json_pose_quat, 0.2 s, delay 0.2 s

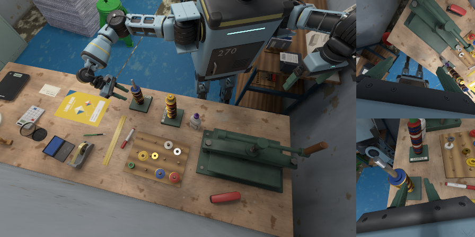R 124 -603 182, 20 68 -70, 96 -27 1, 41. L 427 60 496, 0 0 -100, 0 -100 0, 110. Base. Camera 694 -418 985, -42 7 -91, 20 98 -1
{"right": {"position": [0.124, -0.603, 0.182], "rotation": [0.231, -0.735, -0.557, -0.310], "gripper": 0.041}, "left": {"position": [0.427, 0.060, 0.496], "rotation": [0.001, -1.000, 0.000, 0.000], "gripper": 0.110}, "base": [0.000, 0.000, 0.000]}

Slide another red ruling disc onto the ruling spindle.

{"right": {"position": [0.225, -0.602, 0.178], "rotation": [0.215, -0.764, -0.518, -0.319]}, "left": {"position": [0.427, 0.061, 0.496]}}
